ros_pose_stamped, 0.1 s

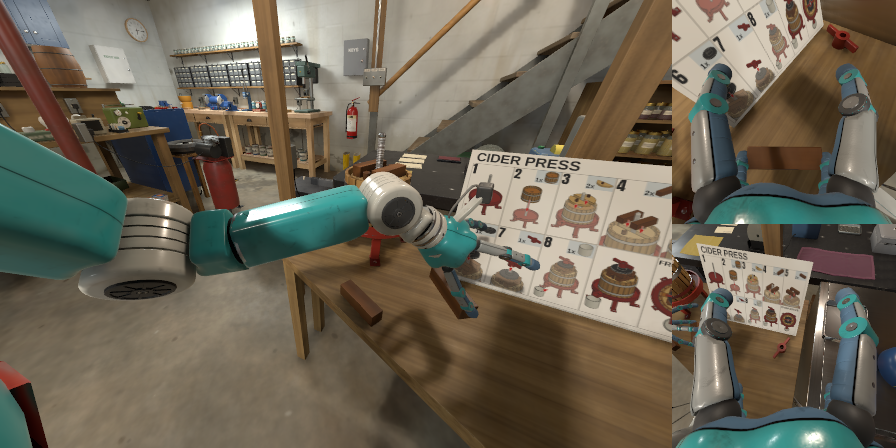R 486 -365 1105, 77 28 -57, -13 -80 -58, 126, tips 0 -72 123, 73 0 123, 0 89 114, -89 0 114. L 530 10 848, 53 -61 -59, -27 -78 57, 126, tips 0 73 123, 73 0 123, 0 -76 120, -79 0 120. Base. Head 33 30. Camera 154 49 1098, 72 47 -50, 55 -84 0
right_pose: {position: {x: 0.4859, y: -0.3646, z: 1.1051}, orientation: {x: -0.864, y: 0.191, z: -0.392, w: 0.251}}
right_gripper: {position: 0.1261}
right_thumb: {thumb_x: 0.0000, thumb_y: -0.0723, thumb_z: 0.1230}
right_index: {index_x: 0.0727, index_y: 0.0000, index_z: 0.1231}
right_middle: {middle_x: 0.0000, middle_y: 0.0891, middle_z: 0.1138}
right_ring: {ring_x: -0.0887, ring_y: 0.0000, ring_z: 0.1139}
left_pose: {position: {x: 0.5297, y: 0.0096, z: 0.8479}, orientation: {x: 0.891, y: -0.035, z: 0.310, w: 0.330}}
left_gripper: {position: 0.1261}
left_thumb: {thumb_x: 0.0000, thumb_y: 0.0729, thumb_z: 0.1228}
left_index: {index_x: 0.0731, index_y: 0.0000, index_z: 0.1229}
left_middle: {middle_x: 0.0000, middle_y: -0.0765, middle_z: 0.1204}
left_ring: {ring_x: -0.0792, ring_y: 0.0000, ring_z: 0.1198}
base: {forward: 0.0000, left: 0.0000, turn_left: 0.000}
head: {pan: 0.578, tilt: 0.524}

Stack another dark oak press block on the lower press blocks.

right_pose: {position: {x: 0.4838, y: -0.3647, z: 1.1062}, orientation: {x: -0.864, y: 0.190, z: -0.393, w: 0.251}}
right_thumb: {thumb_x: 0.0000, thumb_y: -0.0724, thumb_z: 0.1230}
right_index: {index_x: 0.0724, index_y: 0.0000, index_z: 0.1230}
right_middle: {middle_x: 0.0000, middle_y: 0.0892, middle_z: 0.1138}
right_ring: {ring_x: -0.0888, ring_y: 0.0000, ring_z: 0.1138}
left_pose: {position: {x: 0.5420, y: 0.0237, z: 0.8826}, orientation: {x: 0.891, y: -0.018, z: 0.317, w: 0.324}}
left_gripper: {position: 0.1215}
left_thumb: {thumb_x: 0.0000, thumb_y: 0.0730, thumb_z: 0.1228}
left_index: {index_x: 0.0728, index_y: 0.0000, index_z: 0.1230}
left_middle: {middle_x: 0.0000, middle_y: -0.0624, middle_z: 0.1251}
left_ring: {ring_x: -0.0652, ring_y: 0.0000, ring_z: 0.1256}
base: {forward: -0.0010, left: 0.0000, turn_left: 0.000}
head: {pan: 0.580, tilt: 0.524}
